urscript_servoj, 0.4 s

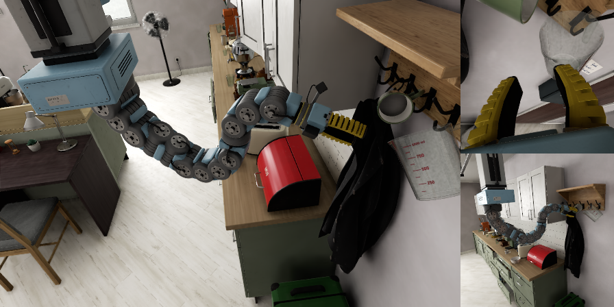R joints 115 18 -1 28 -1 -33 122, -210 -682 1595, -40 -85 -34, -61 -3 79, 47. Torso joints 571. Base. Camera -778 -365 2041, 79 1 -62, -7 -99 -11
servoj([2.0148, 0.3172, -0.0117, 0.4952, -0.0170, -0.5682, 2.1265])
rq_move(125)
set_torso([0.571])
set_base([0.000, 0.000, 0.0000])

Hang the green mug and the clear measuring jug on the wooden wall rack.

servoj([2.0095, 0.2693, -0.0135, 0.5509, -0.0245, -0.5968, 2.1213])
rq_move(127)
set_base([0.000, 0.000, 0.0001])
